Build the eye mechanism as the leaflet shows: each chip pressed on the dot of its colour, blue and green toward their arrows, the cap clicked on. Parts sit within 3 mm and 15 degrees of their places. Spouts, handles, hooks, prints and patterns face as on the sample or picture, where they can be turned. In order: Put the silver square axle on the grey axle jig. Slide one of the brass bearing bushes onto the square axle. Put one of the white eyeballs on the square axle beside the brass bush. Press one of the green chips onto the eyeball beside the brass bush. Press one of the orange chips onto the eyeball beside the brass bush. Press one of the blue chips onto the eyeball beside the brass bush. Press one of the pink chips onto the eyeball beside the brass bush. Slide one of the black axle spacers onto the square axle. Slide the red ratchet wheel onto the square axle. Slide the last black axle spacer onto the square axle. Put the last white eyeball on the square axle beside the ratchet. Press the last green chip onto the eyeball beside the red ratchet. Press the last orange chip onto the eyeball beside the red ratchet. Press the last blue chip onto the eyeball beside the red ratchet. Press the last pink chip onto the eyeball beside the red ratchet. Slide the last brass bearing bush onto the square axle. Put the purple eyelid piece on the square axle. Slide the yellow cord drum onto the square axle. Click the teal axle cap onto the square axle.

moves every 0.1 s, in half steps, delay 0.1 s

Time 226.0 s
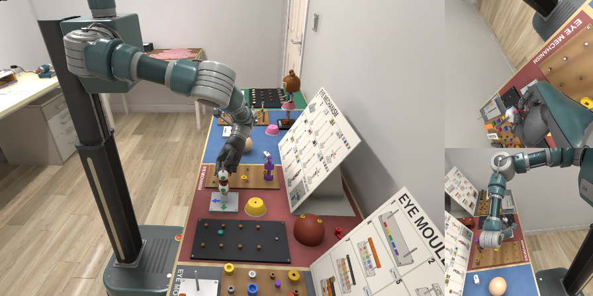C531 R495626425493500400450586503003t517533607i518558608m506544567r490541560l478540554e490554415

R496500485t500507497m500500497r500501498
R498500486i501493497r500501498l500501498
R498500489m500501498r500501498
R497498490t501507496
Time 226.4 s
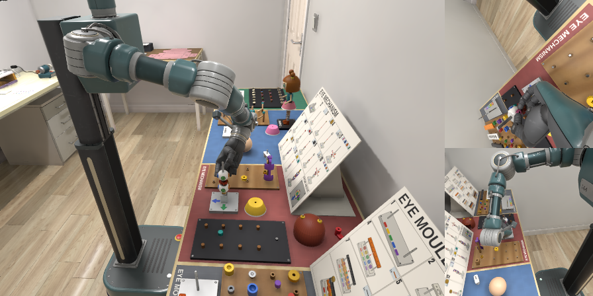C531 R494626421493500400450586503003t517533607i518557608m506545563r490542557l478542552e490554412

R496498492
R498500493
R498500493
hold
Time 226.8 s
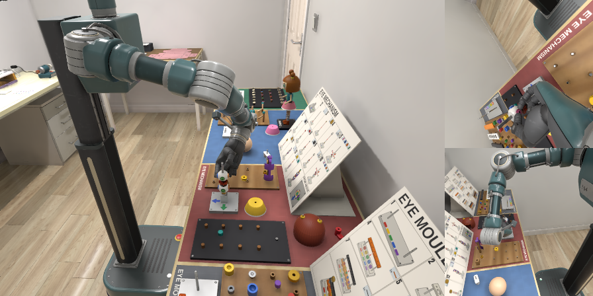C531 R494626421493500400449586503003t517534606i518558608m506545563r490542556l478542552e489554411

R497498500
R498500503
R498500506e505498514
R498500509e505496514
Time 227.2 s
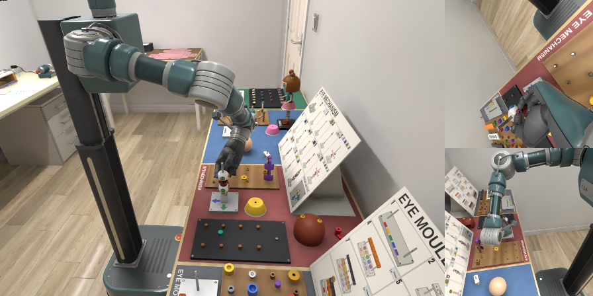C531 R494626421493500400449586503003t517534606i518558608m506545563r490542556l478542552e490554412

R498498509e502500507
R498498506
R499498504
R498500506
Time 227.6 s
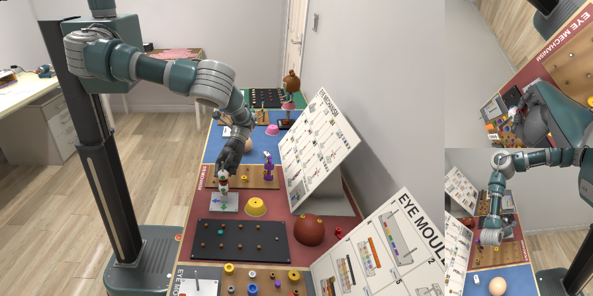C531 R494626422493500400450586503003t517534606i518558608m506545563r490542556l478542552e490553412

R498500506
R498500506
hold
hold
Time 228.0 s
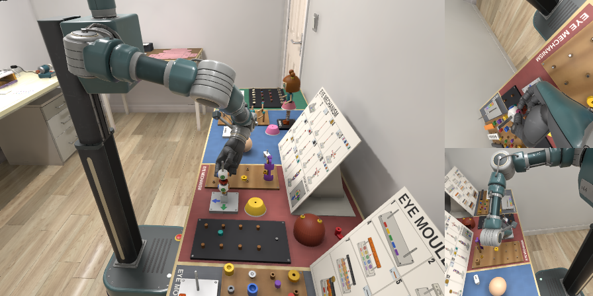C531 R494627422493500400450586503003t517534606i518558609m506545563r490542556l478542552e490554413

hold
R499498502
R498500499
R498500499
hold
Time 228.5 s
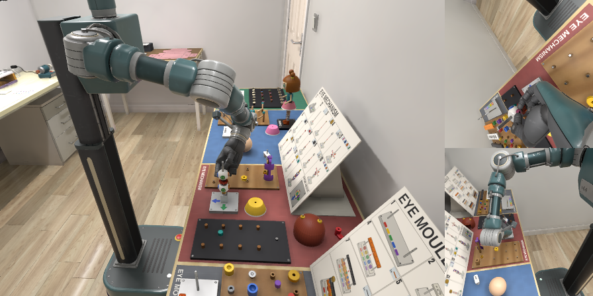C531 R494627422493500400450586503003t517534606i518558609m506545563r490542556l478542552e490554413

hold
Rt501503499i501496498
Rt500501500i500499500
Rt500499500i500501500
Rt500498500i500502500
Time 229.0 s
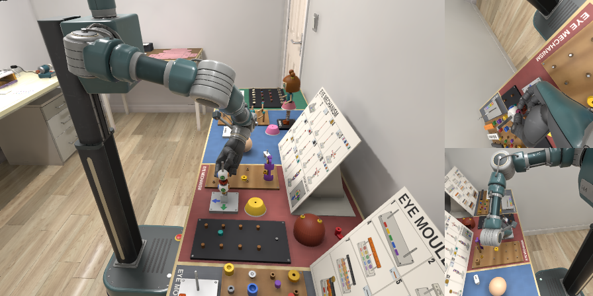C531 R494627422493500400450586503003t517533607i518558609m506545563r490542556l478542552e490554413

Rt500497500i500503500
Rt500495500i499506499m500499504r500499502l501498502
Rt500498500m500500506r500498506l500499503
Rm500500506l500498505
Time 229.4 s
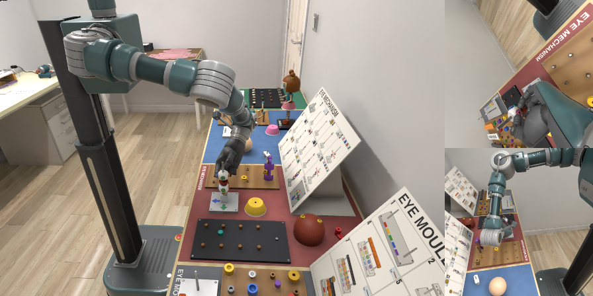C531 R494627422493500400450586503009t517529607i518562608m506544565r490542558l478541553e490554413

Rm500500506
Rm500499505r500500502l500500503
Rm500500502r500500502l501500502
Rm500500502r500500502
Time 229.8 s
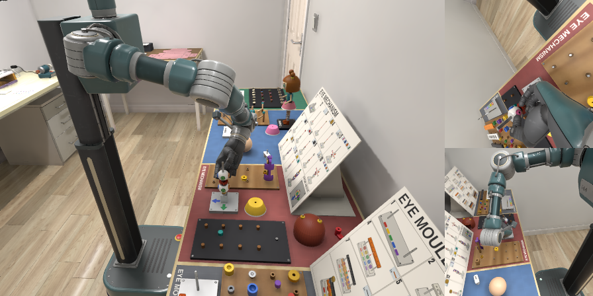C531 R494627422493500400450586503010t517530607i518565608m507544573r490540563l478540558e490554413

Rm500500501r500500502
R498498509502498501500t500499500i500501500r500500502l500500501
R499498522503498502500
R502498531508494506500l500499501
R506498532517486510500
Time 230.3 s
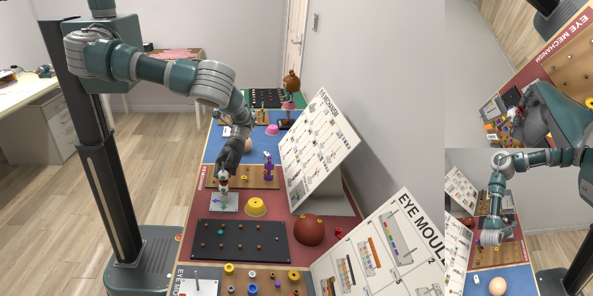C531 R495627425495503400448585505011t517529607i518565608m507544574r490540566l479539559e490554415

R510500530524482515500
R514502528527480518500
R517504530528480516500
R522504531528480516500
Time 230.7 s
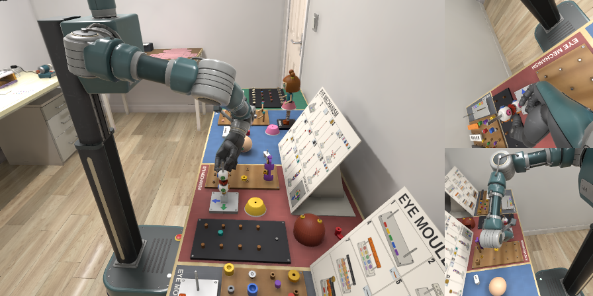C531 R498628431507521403437577512011t517529607i518566608m507544574r490540566l479539560e491553415

R522506531528480519500
R524508531528480519500
R526510532527480518500
R526510532528480516500e503498510
